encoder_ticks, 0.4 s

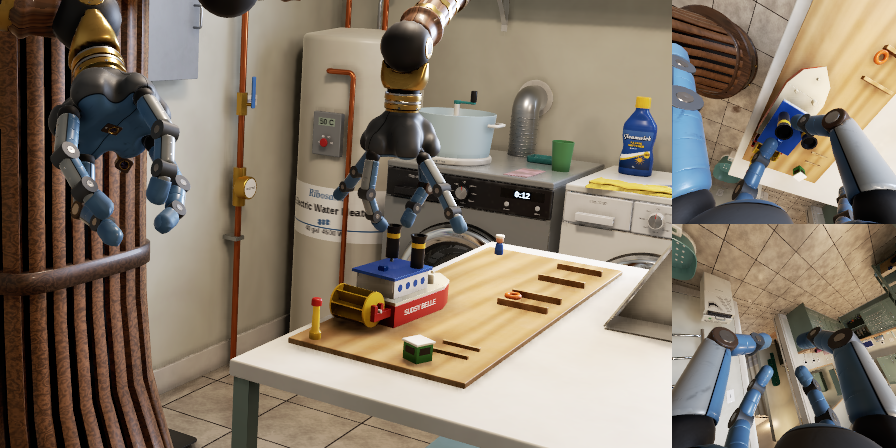R joints 97 92 -101 142 33 -75 63, 566 -543 278, 63 -39 -67, 74 3 68, 56, tips 0 -38 179, 38 0 179, 0 38 179, -38 0 179. L joints 40 103 -111 125 89 -65 -26, 533 124 159, 0 0 -100, 33 94 0, 35, tips 0 27 179, 145 0 159, 0 -27 179, -146 0 157. Torso joints 411. Base. Camera 1259 -1305 498, -49 84 -22, 86 52 6
3151,3093,897,3659,2428,1199,2765,56,0,-38,179,38,0,179,0,38,179,-38,0,179,2501,3222,785,3471,3060,1304,1748,35,0,27,179,145,0,159,0,-27,179,-146,0,157,411,0,0,2048

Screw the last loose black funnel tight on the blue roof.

3151,3092,895,3659,2426,1199,2765,56,0,-38,179,38,0,179,0,38,179,-37,0,179,2500,3211,783,3467,3052,1298,2213,35,0,27,179,147,0,157,-1,-27,179,-146,0,158,412,0,0,2048
